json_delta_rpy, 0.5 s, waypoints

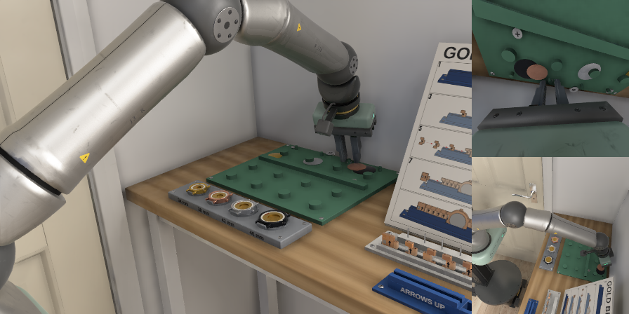R 774 40 15, 35 12 -93, -34 94 0, 17. Camera -36 -548 404, 61 71 -35, 73 -67 -9

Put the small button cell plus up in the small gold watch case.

{"arm": {"position": {"x": 0.0, "y": 0.0, "z": 3.5}, "grip": 0.07}}
